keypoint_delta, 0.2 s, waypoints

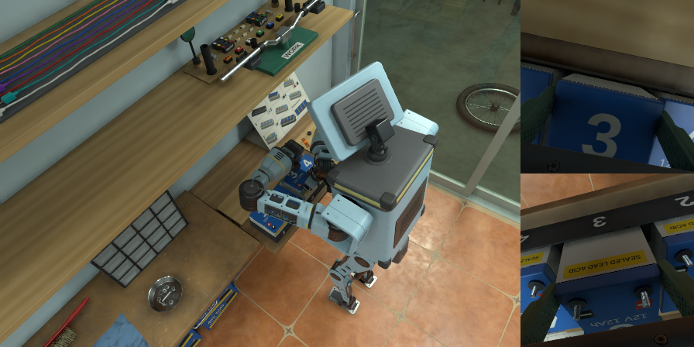R 41 1347 933, -29 92 25, -64 1 -77, 99. L -52 1347 1011, -16 98 14, 64 0 76, 99. Base. Camera 1474, -11 79 60, 99 14 0

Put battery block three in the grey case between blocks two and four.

R501515500494500493506500509 L504514497492500493504500509 B500500500
